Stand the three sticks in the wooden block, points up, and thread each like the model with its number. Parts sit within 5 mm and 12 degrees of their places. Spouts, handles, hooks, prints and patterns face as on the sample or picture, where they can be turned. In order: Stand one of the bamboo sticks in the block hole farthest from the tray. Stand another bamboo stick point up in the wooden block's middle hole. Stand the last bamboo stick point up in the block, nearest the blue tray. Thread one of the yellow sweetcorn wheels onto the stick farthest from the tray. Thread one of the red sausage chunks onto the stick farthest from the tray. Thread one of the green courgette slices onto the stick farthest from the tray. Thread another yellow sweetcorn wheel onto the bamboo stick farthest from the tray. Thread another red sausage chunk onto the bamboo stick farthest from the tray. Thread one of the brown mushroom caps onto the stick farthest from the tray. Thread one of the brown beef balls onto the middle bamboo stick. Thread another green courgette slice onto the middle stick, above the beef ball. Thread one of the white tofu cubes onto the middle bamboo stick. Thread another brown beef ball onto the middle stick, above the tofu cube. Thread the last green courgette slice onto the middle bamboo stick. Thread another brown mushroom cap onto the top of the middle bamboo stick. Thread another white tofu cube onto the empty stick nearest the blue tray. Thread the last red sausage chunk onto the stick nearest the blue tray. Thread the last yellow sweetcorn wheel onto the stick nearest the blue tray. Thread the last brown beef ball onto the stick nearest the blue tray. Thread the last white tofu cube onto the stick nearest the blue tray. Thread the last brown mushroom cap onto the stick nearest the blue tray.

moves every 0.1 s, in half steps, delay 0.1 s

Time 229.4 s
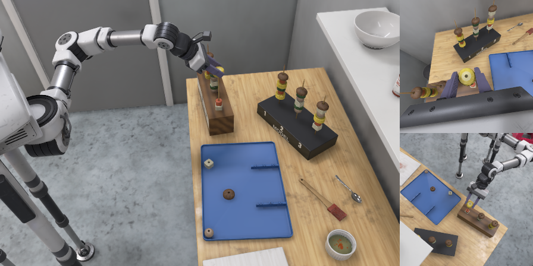C547 R508691497570570512517501401037e382673512

hold
hold
R500504500
R500502500498500500510
R500500500498500500509
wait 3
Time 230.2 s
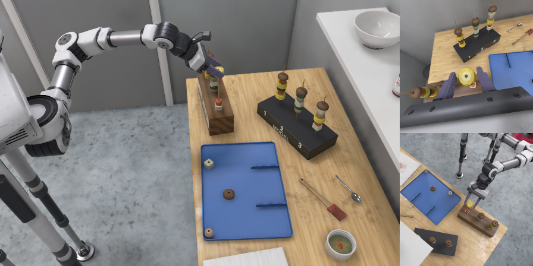C547 R508691497571570512517500401047e382673512

hold
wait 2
R500496500500500510500
R498490500498500522500
R498484502496500532500
R496482501493500537463
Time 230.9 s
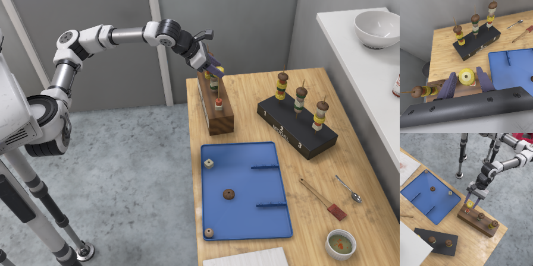C547 R507690497563577511517500401046e387668511

R498482502492500539500
R498488500494500540500
R498496500494500540500
R500500500494500540500
R500502500494500540500
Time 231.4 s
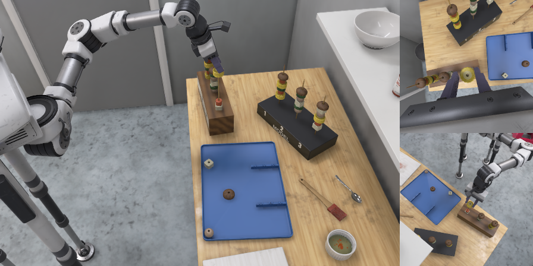C547 R507687497534594505517500401022e403657505

R500504500494500540500
R500506500495500536500
R502506500496500530500
R500516500498500520500
R500530500498500510500
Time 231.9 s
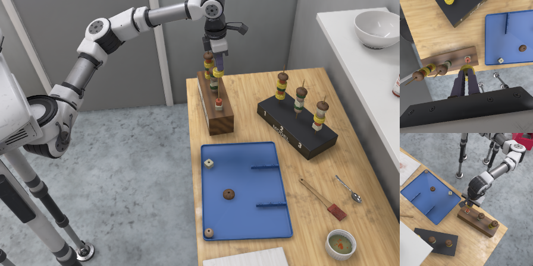C547 R507688497504600500516500401008e419655498

R500540500
R502550502500498502500
R502548502
hold
hold
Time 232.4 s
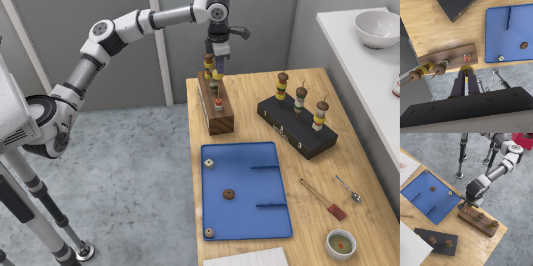C547 R507691496501600500517500401008e419656498

hold
R503542505
R503548505
hold
hold
hold
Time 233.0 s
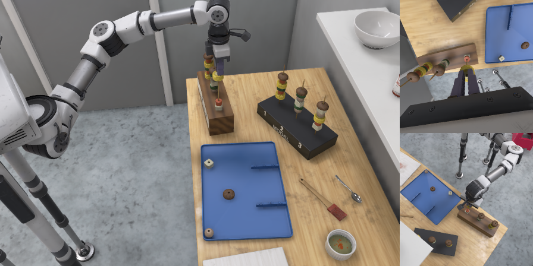C547 R507693496501600500517500401008e419657498

R501554504501500496500
R501572504502500488500
R503582505501500482500
R504580503502500478500
R504578503503500472500
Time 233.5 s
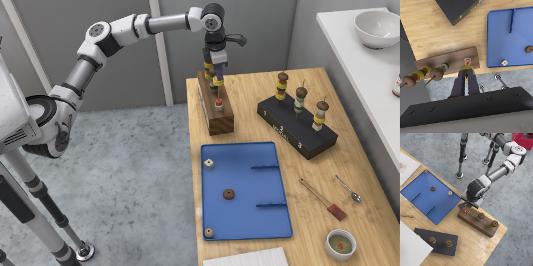C547 R507700497512599503517500401008e412661503

R502576502504500466500
R502580502505500464500
R502582500504500466500
R502582500504500466500
R502582500504500466500
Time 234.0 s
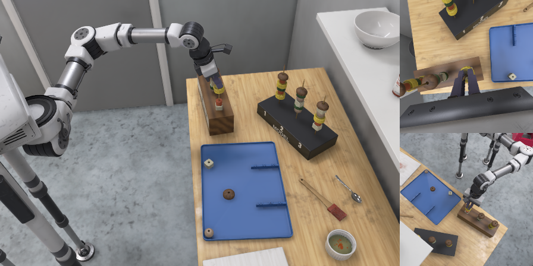C547 R507708497543590508517501401009e395669510

R500580500504500468500
R500578500504500470500
R500572500502500478500
R502566500501502484500
R510558502499502494500
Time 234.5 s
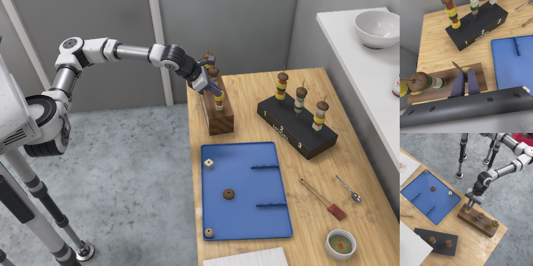C547 R507716497566574512517501401008e382681513

R518554503498500500500
hold
hold
hold
R504530501
R498518500
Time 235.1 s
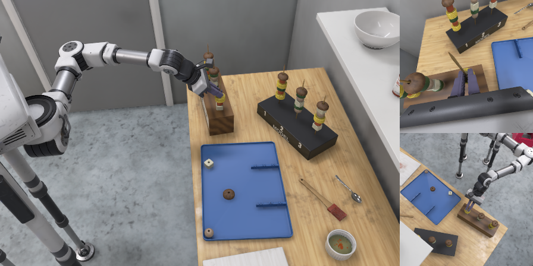C547 R508717497568572512517501401008e381683513

R494506499
R488494498
R471480490
R455470479500498500527
R457482449500494500500
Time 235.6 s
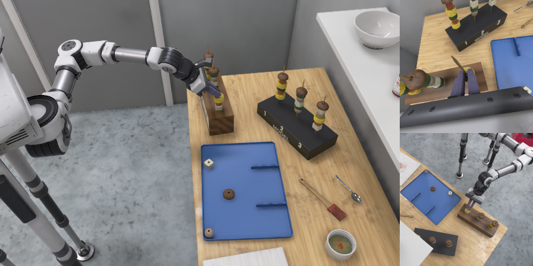C547 R503714496566574512517500401008e377680513

R471504419500488500500
R485522397500486500500
R492528395500486498500
R496530393500486498500
R498530394500484498500
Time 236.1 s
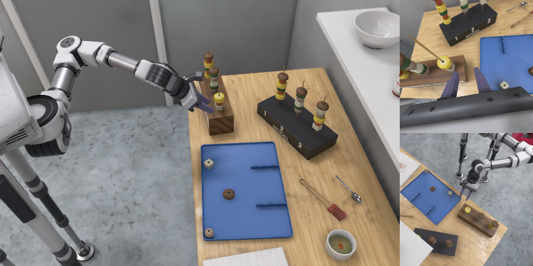C547 R498717474565573519527500404035e386678512

R498530394500484500500
R498530396500484500500
R496532395500484498500
R496530393500484498500
R496530393500484500500
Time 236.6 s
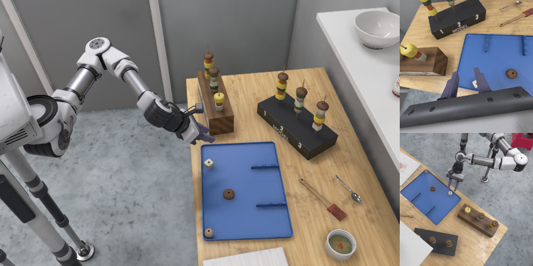C547 R497724446563572528540500409035e416679505

R498530396500486500500
R498530396500486498500e622496416
R498530396500484498500e617460398
R496530395502484498500e611434381
R496530395500484500500e597430368
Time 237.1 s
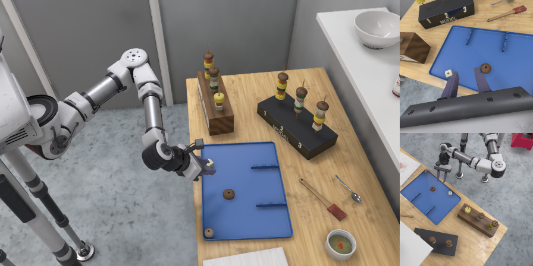C547 R497732419560572536553500415035e447673482

R496528395500484500500e583452365
R498528396500484498500e571474363
R498530396500486498500e560496369
R497528400500486498500e547498373
R496524416500488500500e531498392
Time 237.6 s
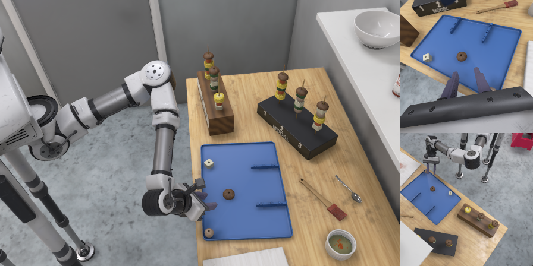C547 R496739392555571545564499423035e464667447

R496518434500490500500e519500420
R499510463
hold
hold
R500500500
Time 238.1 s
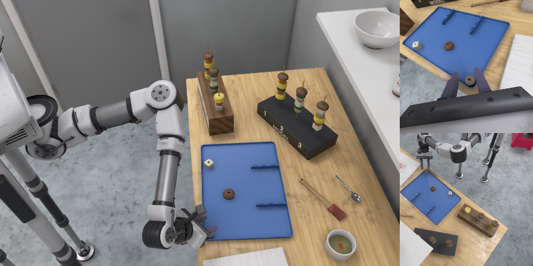C547 R495742381552570548568499427035e467667436

R500504500
R500524500
R502546500
R500552498
R500542500
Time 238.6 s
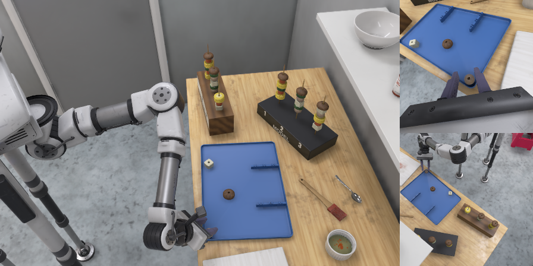C547 R496748381552570548568499427035e468671435

R500524500
hold
hold
R498500500498502500497
R498500500498500500496
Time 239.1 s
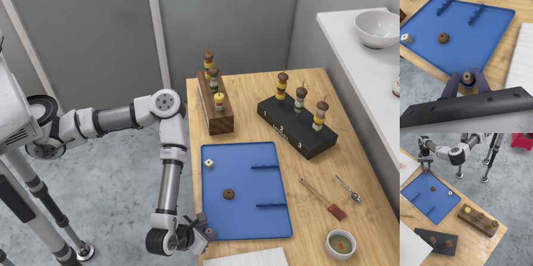C547 R496753381553570548568499427035e468673435

R500500500500500500500
hold
hold
R500498500500500500497
hold
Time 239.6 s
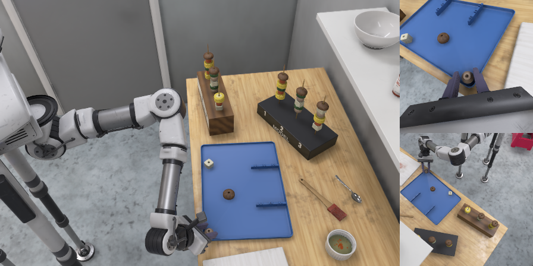C547 R496753381553571547568499426028e468673435

R500500500500500500497
hold
hold
R500500500500500500497
hold
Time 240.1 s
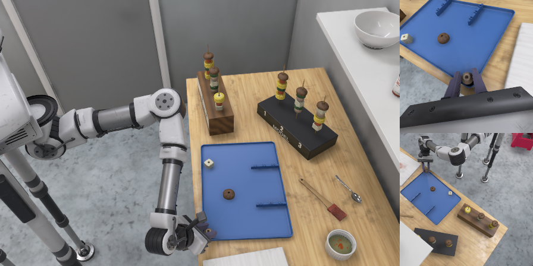C547 R496752381553570547568499426026e468673435

R500500500500500500496
R500500500500500500509
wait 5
R499472504
R500444512500502500500
R501430539500506500500
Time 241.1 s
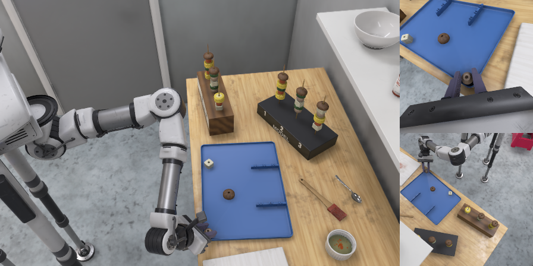C547 R496749381553571547567499426025e467670437

R501434567500510500500
R503438588500514500500
R504442594500514500500
R502444596502514500500e433458615
R502446596502516500500e426484622
